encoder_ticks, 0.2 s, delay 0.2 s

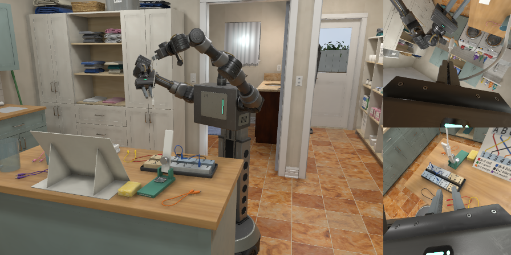R joints 125 44 -93 103 -51 29 104, 552 -138 366, 27 69 -67, 93 -37 0, 22. L joints 125 10 -77 44 -58 57 -85, 585 -40 583, -2 -94 -34, 97 7 -24, 3. Torso joints 723. Base. Camera 1677 1226 631, -71 -66 -25, -68 74 0
3465,2552,987,3219,1464,2377,3227,22,3475,2158,1175,2548,1390,2692,1076,3,723,0,0,2048

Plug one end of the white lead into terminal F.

3465,2552,987,3219,1464,2377,3227,23,3476,2158,1175,2548,1390,2692,1077,4,723,0,0,2079
